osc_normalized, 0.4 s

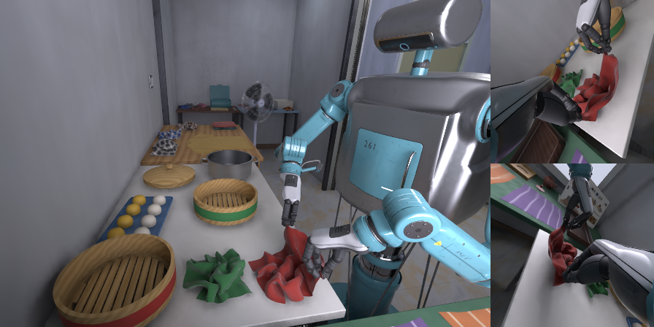R 419 -38 876, 6 7 -100, 63 77 9, 0, tips 13 44 125, 22 44 123, 3 49 126. L 465 138 876, 6 -7 -100, -68 72 -9, 0, tips 14 -38 126, 21 -48 125, 7 -50 126. Base. Camera 793 428 1274, -41 -84 -36, -90 42 3

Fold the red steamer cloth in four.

[0.081, -0.133, 0.206, 0.073, -0.073, -0.245, 1.00, 0.000, 0.000, 0.000, 0.000, 0.000, 0.000, 0.000, 0.000, 0.000, 0.093, -0.072, 0.210, -0.053, -0.072, 0.096, 1.00, 0.000, 0.000, 0.000, 0.000, 0.000, 0.000, 0.000, 0.000, 0.000, 0.000, 0.000, 0.000]
